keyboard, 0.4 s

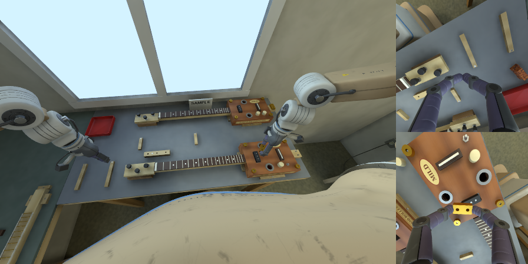R 292 535 259, -1 100 0, -42 0 -91, 33, tips 0 -24 146, 0 25 146. L -387 518 195, 0 100 0, -96 0 29, 0, tips 0 8 145, 0 -5 146. Base. Head -14 57. Camera 645, 0 84 54, 100 0 0

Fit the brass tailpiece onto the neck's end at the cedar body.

R> d91 s1 q14 x15 L> d1
